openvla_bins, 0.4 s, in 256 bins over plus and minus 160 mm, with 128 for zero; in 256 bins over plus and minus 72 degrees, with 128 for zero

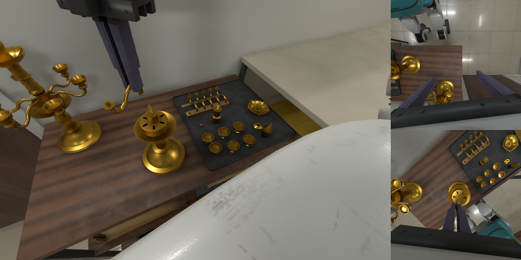R -125 -94 311, -2 63 78, 92 31 -23, 7. L -422 9 187, 0 62 78, -85 42 -33, 128. Base. Head -32 52. Camera 477, 0 -62 -78

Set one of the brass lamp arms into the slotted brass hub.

121 149 133 127 151 156 0 128 128 128 128 128 128 255 128 128 128 128 128
